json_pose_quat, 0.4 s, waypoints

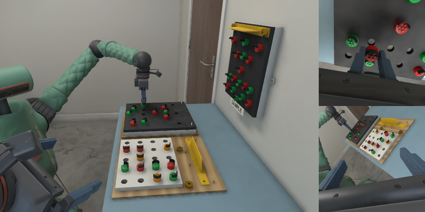R 493 -569 310, 43 81 -40, 73 -57 -38, 110. L 643 180 117, 0 0 -100, 0 -100 0, 26. Base. Camera 617 -887 561, 9 91 -41, 99 -10 1
{"right": {"position": [0.493, -0.569, 0.310], "rotation": [0.375, -0.791, -0.273, -0.399], "gripper": 0.110}, "left": {"position": [0.643, 0.180, 0.117], "rotation": [0.001, 1.000, 0.000, 0.000], "gripper": 0.026}, "base": [0.000, 0.000, 0.000]}

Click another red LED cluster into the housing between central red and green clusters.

{"right": {"position": [0.492, -0.568, 0.310]}, "left": {"position": [0.645, 0.181, 0.081], "rotation": [0.000, 1.000, -0.005, 0.001], "gripper": 0.014}}
